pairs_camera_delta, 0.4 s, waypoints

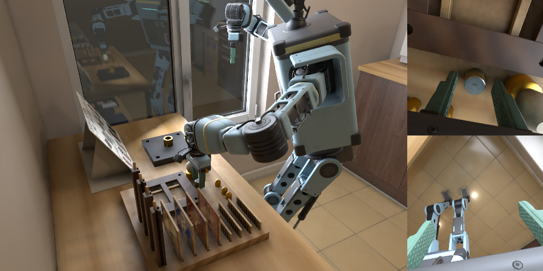R 144 -382 1508, 1 87 49, 11 -49 87, 110. L -18 166 1135, 1 88 48, -44 -43 79, 46. Base. Camera 757, -1 -87 -49

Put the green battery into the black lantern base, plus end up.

R: position x=+0 y=+0 z=+0 | L: position x=+0 y=+0 z=-1 grip=-40
